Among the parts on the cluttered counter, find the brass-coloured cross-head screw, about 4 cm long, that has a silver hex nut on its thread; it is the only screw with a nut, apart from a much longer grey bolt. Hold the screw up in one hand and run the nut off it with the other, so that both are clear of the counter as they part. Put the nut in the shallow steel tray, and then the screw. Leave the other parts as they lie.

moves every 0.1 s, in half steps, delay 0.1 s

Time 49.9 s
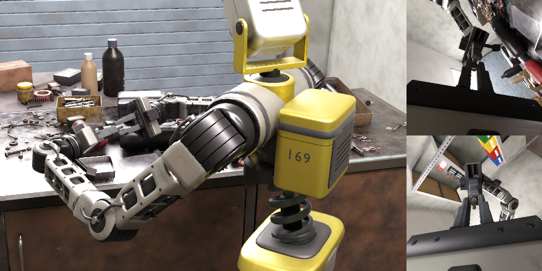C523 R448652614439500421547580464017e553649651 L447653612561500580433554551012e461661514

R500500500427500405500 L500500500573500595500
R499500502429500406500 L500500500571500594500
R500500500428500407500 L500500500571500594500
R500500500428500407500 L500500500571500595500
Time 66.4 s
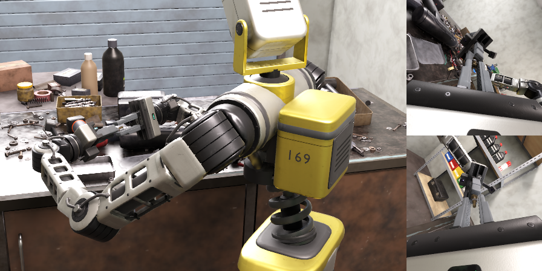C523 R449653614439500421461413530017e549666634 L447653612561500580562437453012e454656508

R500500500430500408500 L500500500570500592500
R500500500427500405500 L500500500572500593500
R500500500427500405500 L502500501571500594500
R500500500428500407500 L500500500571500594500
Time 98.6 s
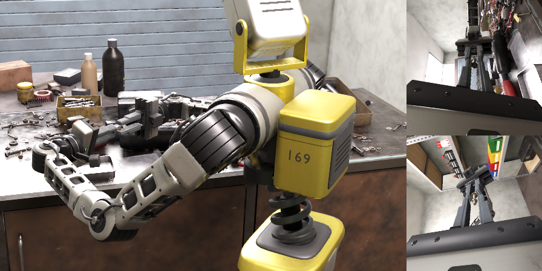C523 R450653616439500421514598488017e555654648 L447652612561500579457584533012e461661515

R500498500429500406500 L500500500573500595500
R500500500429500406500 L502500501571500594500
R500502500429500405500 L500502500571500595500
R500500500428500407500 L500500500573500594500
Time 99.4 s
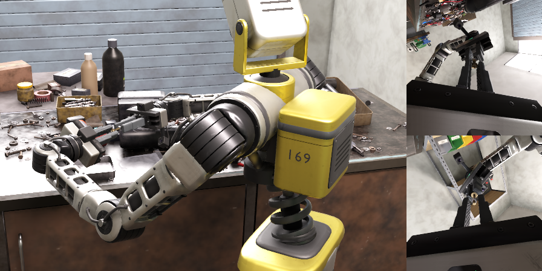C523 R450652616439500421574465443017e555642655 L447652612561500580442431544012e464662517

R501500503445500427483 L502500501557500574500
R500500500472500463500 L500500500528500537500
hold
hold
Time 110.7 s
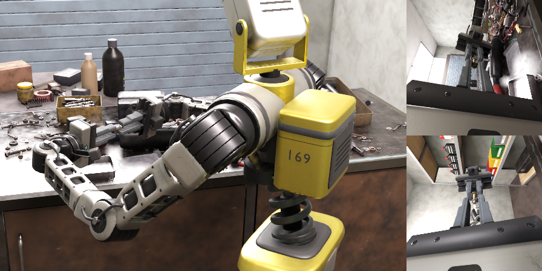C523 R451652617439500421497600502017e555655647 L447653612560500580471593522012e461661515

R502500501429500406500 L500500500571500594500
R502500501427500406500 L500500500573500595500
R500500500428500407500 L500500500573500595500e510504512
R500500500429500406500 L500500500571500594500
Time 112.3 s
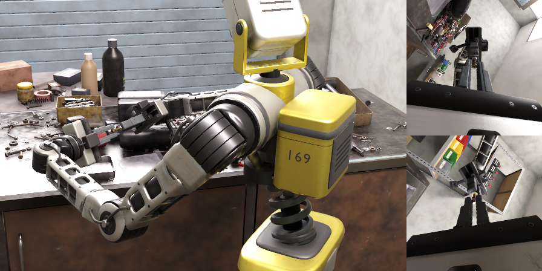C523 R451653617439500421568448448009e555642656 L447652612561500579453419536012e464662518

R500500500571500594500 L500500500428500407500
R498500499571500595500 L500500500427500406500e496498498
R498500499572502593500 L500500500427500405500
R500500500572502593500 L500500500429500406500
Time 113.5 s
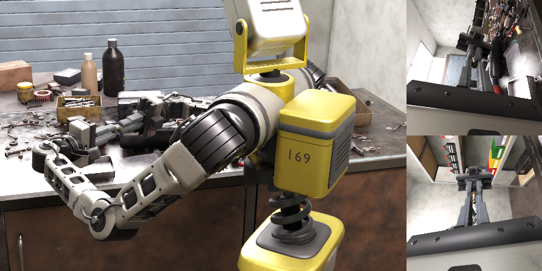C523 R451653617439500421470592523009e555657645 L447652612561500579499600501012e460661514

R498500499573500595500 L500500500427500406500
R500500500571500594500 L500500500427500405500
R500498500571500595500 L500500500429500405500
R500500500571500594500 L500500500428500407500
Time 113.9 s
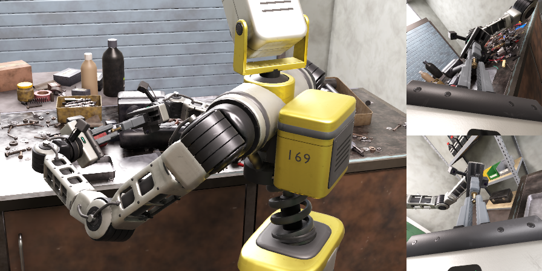C523 R451652617439500420424530558009e553661641 L447652612561500579560565454012e459660513

R500500500571500594500 L500500500427500406500e492494494
R498500499571500595500 L500500500427500405500
R500500500571500594500 L500500500429500406500
R500500500571500594500 L502500501429502406500
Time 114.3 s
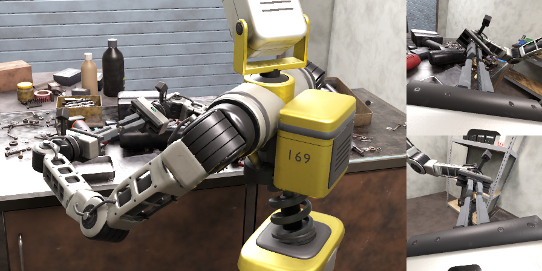C523 R451653617439500421433446551009e551665636 L447653612560500580579484441012e457659511

R500500500567500588500 L500500500433500412500
R498498499543500556500 L501500498457500444500
R498498499516500522500 L501498498484500478500
L502500501
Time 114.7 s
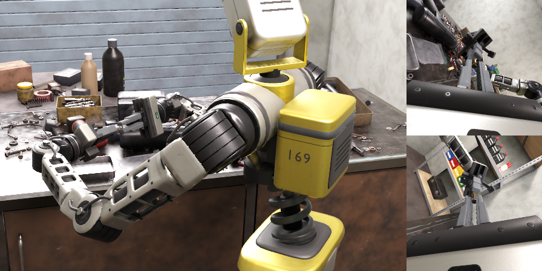C523 R451652617439501421479403515009e549667632 L447652612560500580549421463012e454657508

R500500500
R500500500498500499510
R500500500498500499508
hold
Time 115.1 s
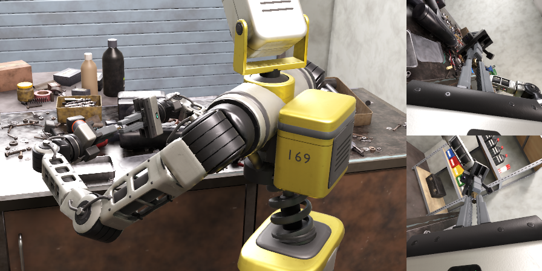C523 R451652617439500421480403515019e549667632 L447652612560500580549421463012e454657509

hold
R500500500496500495500 L498500499505500507500
R500500500472500463500 L500500500530500538500
R500500500445500427500e506494510 L500500500555500573500e514510512
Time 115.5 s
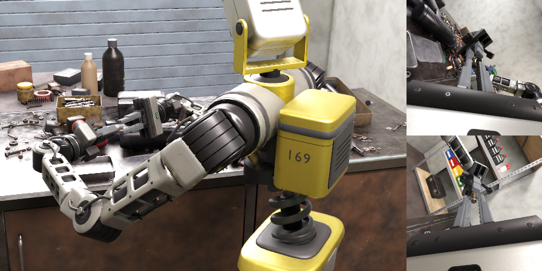C523 R451652617439500421476405519017e549667633 L447652612561500580553425460012e455657509

R500500500432500409500 L500500500568500591500
R500500500427500405500 L500500500571500595500
R500500500427500405500 L500500500571500594500
R500500500428500407500 L502500501571500594500
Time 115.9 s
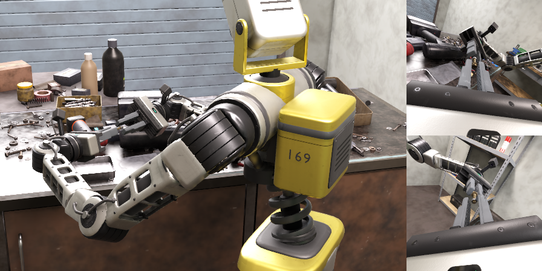C523 R451653617439500420432449552017e551665635 L447652612561500580579487440012e457659511

R500500500428500407500 L500500500573500595500
R500500500427500405500 L500500500573500595500
R500500500429500406500 L500500500572500593500e513508514
R500500500429500406500 L500500500571500594500
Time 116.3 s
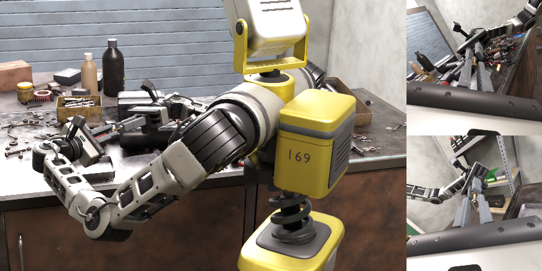C523 R451653617439500421428543555017e553661641 L447652612561500580552575460012e459660513

R500500500429500405500 L500500500571500595500
R500500500429500406500 L500498500573500595500
R502500501428500407500 L500500500573500595500
R502500501427500406500 L500500500571500595500
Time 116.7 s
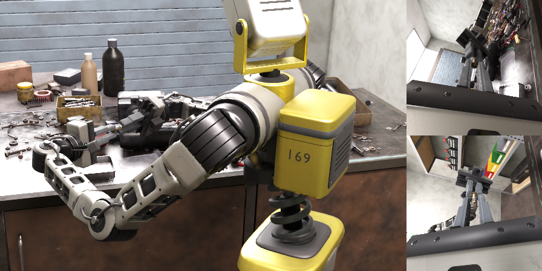C523 R451652617439500420472593522017e555657645 L447652612561500580497600502012e461661514

R500500500427500405500 L500500500571500595500e510506512
R500500500429500406500 L500500500573502594500
R500500500429500406500 L500500500573502594500
R500500500429500405500 L500500500571500595500
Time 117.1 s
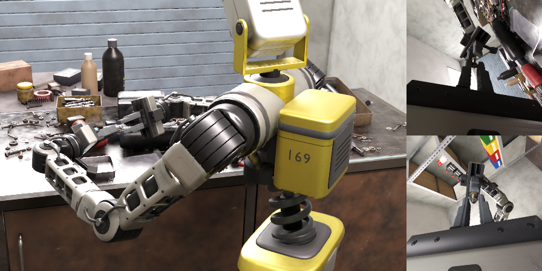C523 R451652617439500421546582465017e556650651 L447652612561500579432552552012e463662516

R500500500429500406500 L500500500571498594500
R499500502428500407500 L500500500571500594500
R500500500428500407500 L500500500573500595500
R500500500429500406500 L499500502573500594500e510502512
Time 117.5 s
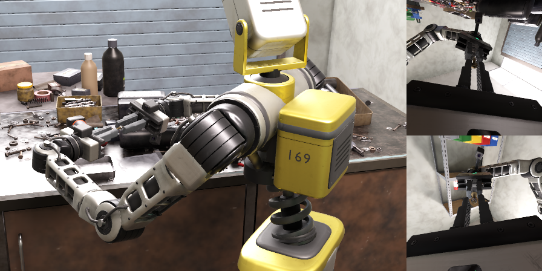C523 R451652617439500421578519440017e556646653 L447653612561500580422479559012e463662517

R500498500427500405500 L502500501572500593500
R500500500433500412483 L502500501565500587500
R500500500458500445500 L500500500542500558500
R500500500483500480500
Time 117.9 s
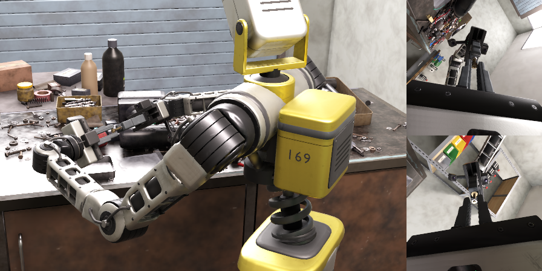C523 R451652617439500421562438452010e556640656 L447653612560500580461413529012e465663518

L500500500503500504500
R500500500505500507500 L500500500495500493500
R500500500532500539500 L500500500470500462500
R500500500557500574500 L500500500445500427500
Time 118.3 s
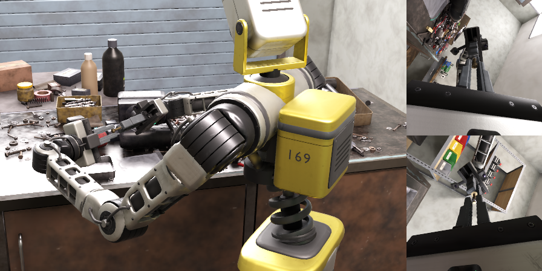C523 R451652617439500421558431456010e555640657 L447652612560500580468408524012e465663518

R500500500568500591500 L500500500432500409500e498500499
R500500500572500593500 L500500500429500406500
R500500500573500594500 L500500500427500405500
R500500500573500595500 L498500499427500406500
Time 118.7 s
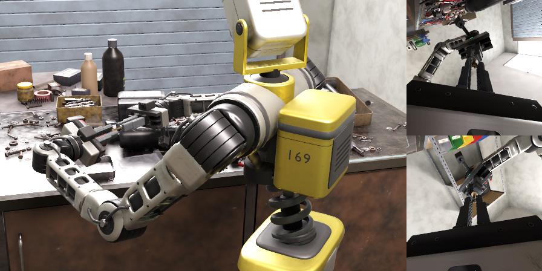C523 R451652617439500421579511439010e556646653 L447652612561500580424471558012e464662517

R500500500571500594500 L498500499428500407500
R500500500572500593500 L500500500429500406500e499500497
R500500500572500593500 L500500500427500405500
R500500500571500594500 L500500500427500405500
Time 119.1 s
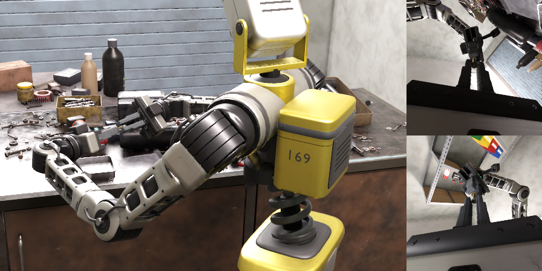C523 R451652617439500421551577461010e556650651 L447652612561500579429545554012e463662516

R500500500571500594500 L500500500427500406500
R500500500571502594500 L500502500428500407500
R500500500573502595500 L500500500428500407500e496498495
R500500500573500595500 L500502500427500406500
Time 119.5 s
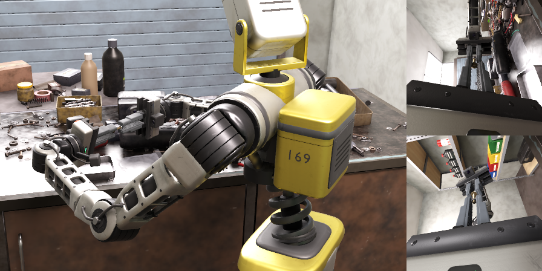C523 R451652617439500421486598510010e555656646 L447652612561500580482597514012e461661515

R500500500572500593500 L500500500427500405500
R500500500572500593500 L500500500427500405500
R500498500571500594500 L500500500428500407500
R500500500571500595500 L500500500428500407500
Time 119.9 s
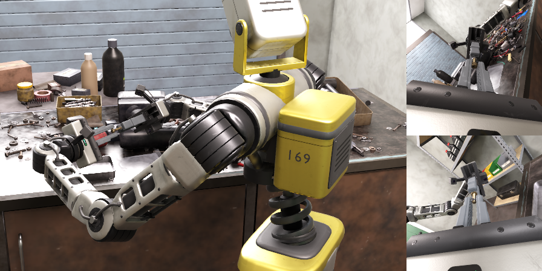C523 R451652617439500421427540556010e553662641 L447652612560500580554573459012e459660513

R500500500571500594500 L498502499427500405500e494496495
R500498500573500595500 L500500500427502405500
R500500500571500595500 L500500500429500405500
R500500500571500594500 L501500498428500407500
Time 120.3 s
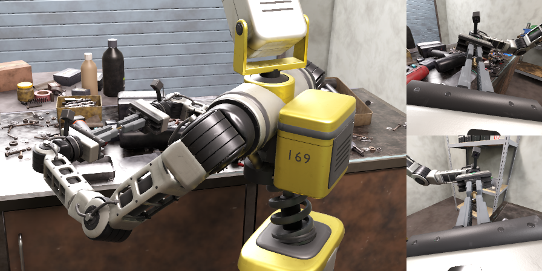C523 R451652617439500421426465557010e552664637 L447652612561500579579506439012e458659512

R500500500571500594500 L501500498427500406500
R500498500567500588500 L500500500433500412500
R500500500543500556500e489510483 L500500500459500443500
R500500500516500522500 L500500500484502478500
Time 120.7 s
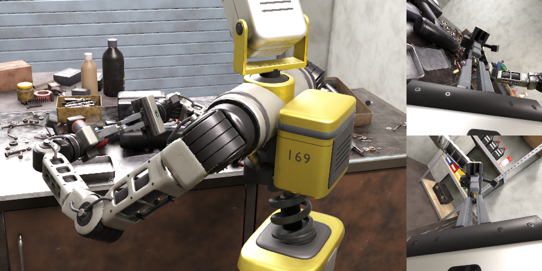C523 R451653617439500421471407522010e549667633 L447652612560500580556429458012e455657509

hold
L500500500500500500500
hold
hold
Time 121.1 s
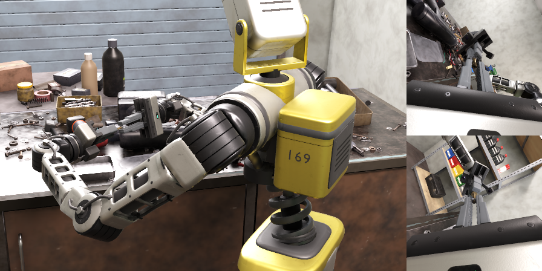C523 R451653617439500421480403515010e549668631 L447652612561500580549421463012e454657509

R500500500500500500510
R500500500500500500507
R500500500494500495500 L500500500506500505500
R500500500470500462500 L500500500530500538500e512508508
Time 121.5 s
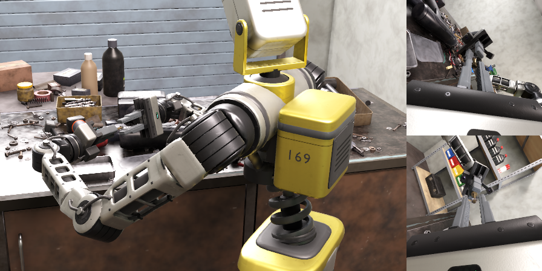C523 R451653617439500421480403515020e549668631 L447652612561500579549421463012e454657509

R500500500443500426500 L500500500557500574500
R500498500430500408500 L500500500570500592500
R500500500429500405500 L500500500571500595500
R500500500427500405500 L500500500571500594500
